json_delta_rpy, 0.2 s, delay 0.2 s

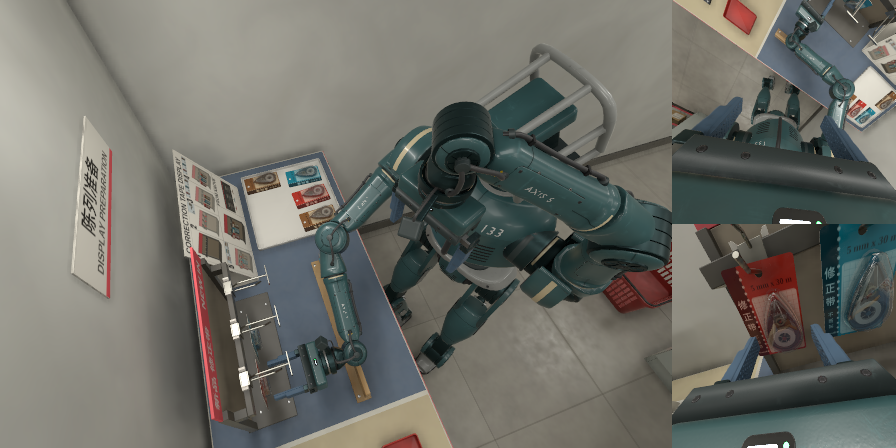R 657 -66 148, 93 -36 0, -36 -93 -11, 72. L 351 28 623, 0 0 -100, 0 -100 0, 110. Base. Camera 639 166 1106, -34 -43 -84, -77 64 -1

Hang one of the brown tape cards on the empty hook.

{"right": {"position": {"x": -32.4, "y": -21.9, "z": 0.8}, "rotation": {"roll": 2.5, "pitch": 6.4, "yaw": 1.2}}}
